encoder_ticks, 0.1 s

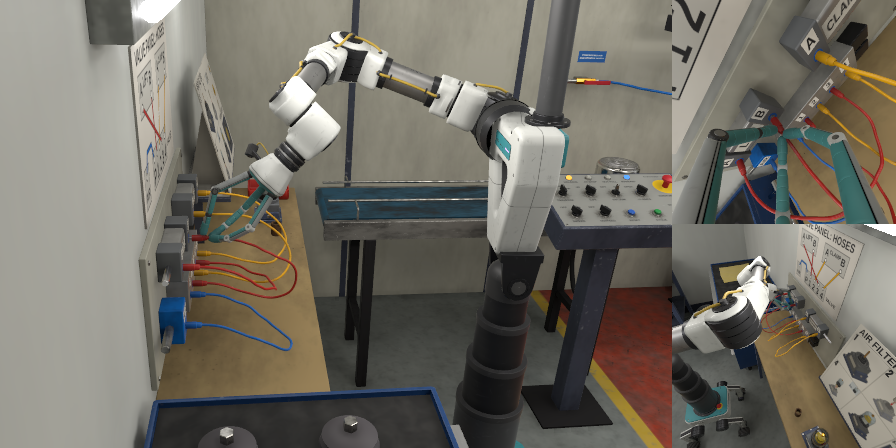R joints 110 15 -101 95 -115 66 75, 644 123 1105, 68 18 -71, -69 -19 -70, 6, tips 0 -18 199, 5 2 197, -6 1 197. Torso joints 387. Base. Camera 427 1265 1656, -2 -91 -41, -100 0 4
3303,2217,897,3133,736,2795,2898,6,0,-18,199,5,2,197,-6,1,197,387,0,0,2048

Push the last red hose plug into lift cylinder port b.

3300,2216,896,3123,732,2789,2892,15,0,-18,200,-10,-6,191,11,-5,190,387,0,0,2048
